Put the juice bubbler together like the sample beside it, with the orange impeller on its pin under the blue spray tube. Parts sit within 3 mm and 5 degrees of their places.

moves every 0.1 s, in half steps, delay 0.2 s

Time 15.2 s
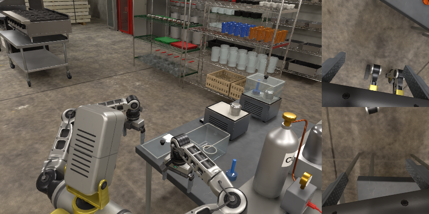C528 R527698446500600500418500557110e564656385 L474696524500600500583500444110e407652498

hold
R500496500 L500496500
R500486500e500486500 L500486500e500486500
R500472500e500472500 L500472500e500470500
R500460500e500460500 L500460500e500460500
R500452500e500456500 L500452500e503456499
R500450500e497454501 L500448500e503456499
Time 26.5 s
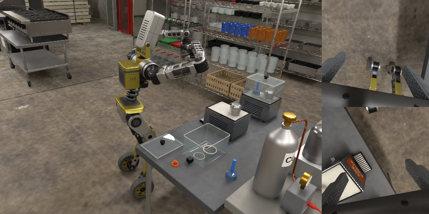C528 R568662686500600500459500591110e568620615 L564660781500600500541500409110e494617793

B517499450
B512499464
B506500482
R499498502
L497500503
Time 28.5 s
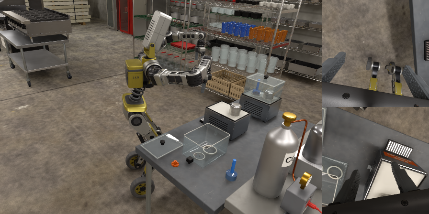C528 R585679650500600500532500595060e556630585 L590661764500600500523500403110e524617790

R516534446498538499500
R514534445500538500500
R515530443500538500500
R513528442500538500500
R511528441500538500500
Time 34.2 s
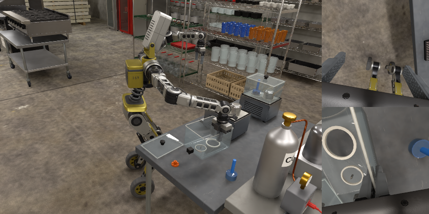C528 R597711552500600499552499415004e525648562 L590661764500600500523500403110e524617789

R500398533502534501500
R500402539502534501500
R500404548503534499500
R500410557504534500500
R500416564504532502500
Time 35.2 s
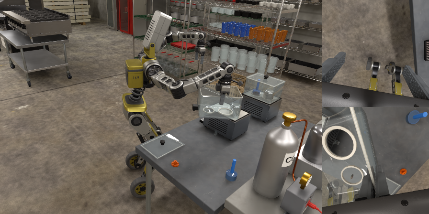C528 R597662576500600498490498401004e533637566 L590661764500600500523500403110e524617789

R516446591503534499500e531452529
R522458596503534499500e536452536
R529472597503534499500
R535486597503534499500
R539500597503534497500
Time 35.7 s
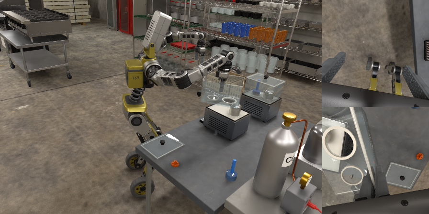C528 R600651596499600498463498407004e540626572 L590661764500600500523500403110e524617789

R543512594503534497500
R540522586503532497500
R537532578503530497500
R527540556503526497500
R516548533503518497500
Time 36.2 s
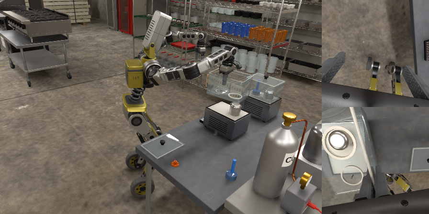C528 R612654623499600498433498426004e554619588 L590661764500600500523500403110e524617789

R507546514503510497500
R503536503e499508493
R500520500
R500504500
hold
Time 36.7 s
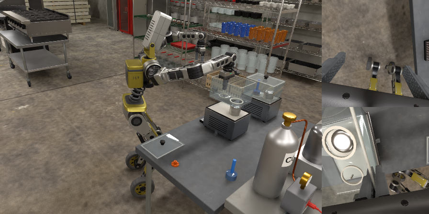C528 R615666630499600499424498435004e557622590 L590661764500600500523500403110e524617789

R500494500503500497500
hold
R501510503502500496500
R505534504499500497500
R505548502
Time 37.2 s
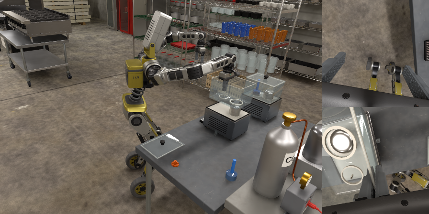C528 R615667630500600499424499435004e557622589 L590661764500600500523500403110e524617789

R504548502501498498500
R501542503
R499536502
R500526500
R500518500
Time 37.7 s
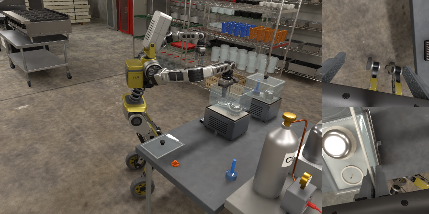C528 R616680630500600497425498434004e558626589 L590661764500600500523500403110e524617789

R502508505503502497500
R505502509
R506502507504502495500
R503508503507500494500
R503510499510500493500
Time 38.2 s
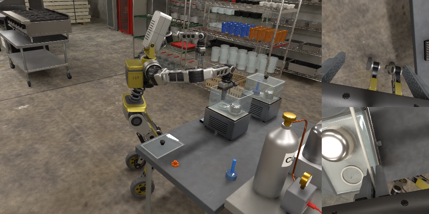C528 R616685630499600497424497435004e559628589 L590661763500600500523500403110e524617789

R501510498511500494500
R501506498
R500500500
hold
R501496503
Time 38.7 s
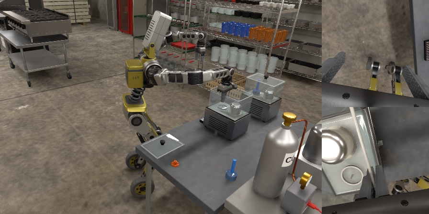C528 R616688630500600500424500435004e558630587 L590661764500600500523500403110e524617790

R501500503503500499540
R501500503503500499540
R501500503503500499540
hold
hold
R498480499
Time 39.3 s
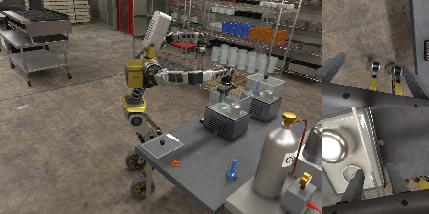C528 R616688630500600501424501435045e558630587 L590661764500600500523500403110e524617790

R499448497
R499424497
R496416498e494466508
R486434487
R470462469501500503500
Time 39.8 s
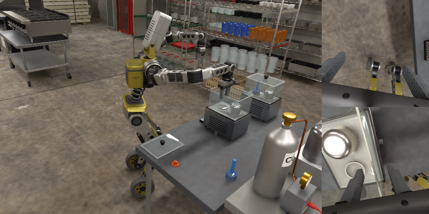C528 R616676630501600502424501435045e556625587 L590661764500600500523500403110e524617790

R453496450503498503500
R440522438
R435540431503498503500
R435548431
R434554433503498503500
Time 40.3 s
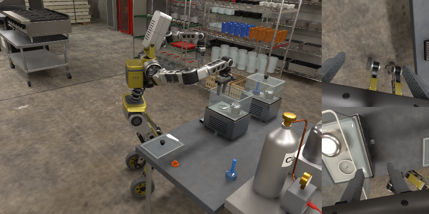C528 R606671620499600503425501434045e548627578 L590661764500600500523500403110e524617790

R435556435503498503500
R437558436503498503500
R439558437503498503500
R439558435503498503500
R439558435503498503500e422562484
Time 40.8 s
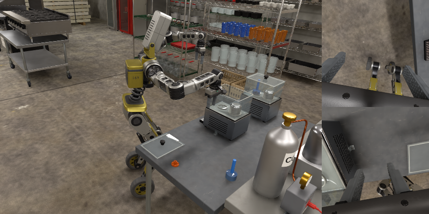C528 R586687600497600506426502433045e524647562 L590661764500600500523500403110e524617790

R438558434502498505500
R439558437503498503500
R439558435501498503500e423532500
R439558435501498503500e422514502
R440558433503498503500e429506505
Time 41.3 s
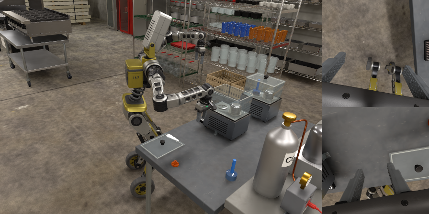C528 R571701584494599509427501432045e506660559 L590661764500600500523500403110e524617790

R440558433503498503500e437508509
R440558433501498503500e442510511
R442558434501498503500e450514513
R442558434503498503500e459512512
R440560433e466508511
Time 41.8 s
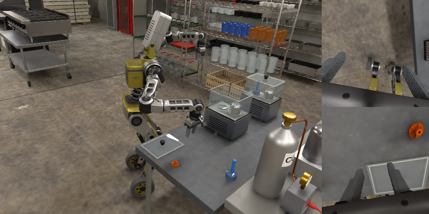C528 R554718566491599511428501430045e487663561 L590661764500600500523500403110e524617790

R442558434501498503500e471508511
R446556436503498503500e483508508
R454546446e491508505
R465534460
R479520477499500502500
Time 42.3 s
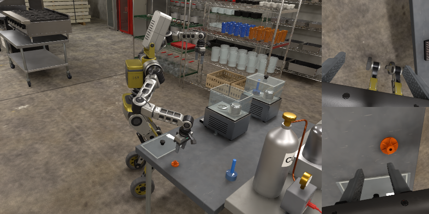C528 R537735547487598514430501429045e478666565 L590661764500600500523500403110e524617790

R493508492
hold
R500500500
R500500500500500500505
R501510498
